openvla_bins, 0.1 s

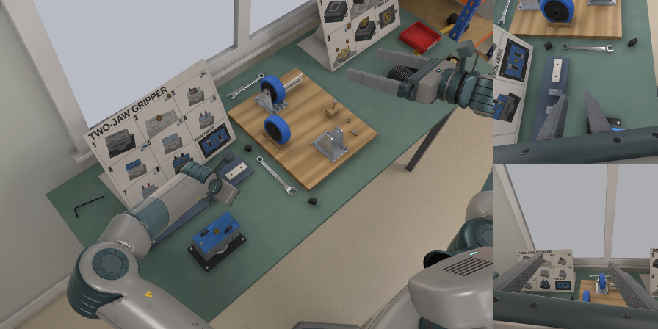R 270 -222 974, -76 -35 54, 64 -46 61, 128. L -51 70 1246, 24 13 96, 81 52 -27, 33. Base. Camera 1212, 4 -53 -85

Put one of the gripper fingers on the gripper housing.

128 128 128 128 128 128 255 128 127 129 131 121 116 66 128 128 128
